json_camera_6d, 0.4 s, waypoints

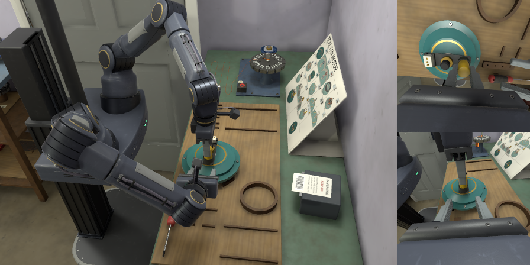R 13 119 1100, 17 -28 94, 99 6 -16, 52. L 29 53 1178, 6 75 66, -15 66 -74, 25. Base. Camera 958, -6 -75 -66
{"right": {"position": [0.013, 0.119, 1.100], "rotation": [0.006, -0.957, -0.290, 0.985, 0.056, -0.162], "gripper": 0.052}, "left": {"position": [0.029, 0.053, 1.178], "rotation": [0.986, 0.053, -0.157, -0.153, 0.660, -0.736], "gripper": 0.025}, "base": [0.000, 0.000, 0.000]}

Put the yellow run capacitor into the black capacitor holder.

{"right": {"position": [0.013, 0.119, 1.100], "rotation": [0.007, -0.957, -0.289, 0.985, 0.056, -0.161], "gripper": 0.052}, "left": {"position": [0.029, 0.056, 1.181], "rotation": [0.986, 0.053, -0.157, -0.153, 0.660, -0.736], "gripper": 0.035}, "base": [0.000, 0.000, 0.000]}
